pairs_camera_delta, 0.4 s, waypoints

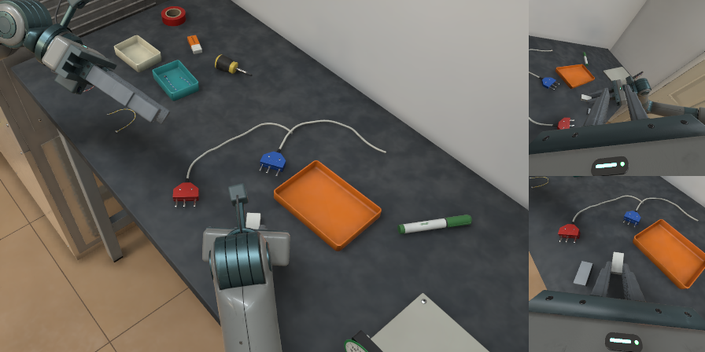R -22 100 975, 3 -5 100, 100 5 -3, 24. L -168 -97 840, 83 56 -8, -13 5 -99, 36. Camera 829, 0 -64 -77

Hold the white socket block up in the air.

R: position x=-2 y=-19 z=-23 rotation rx=+0.7 ry=+0.2 rz=-0.1 grip=-24
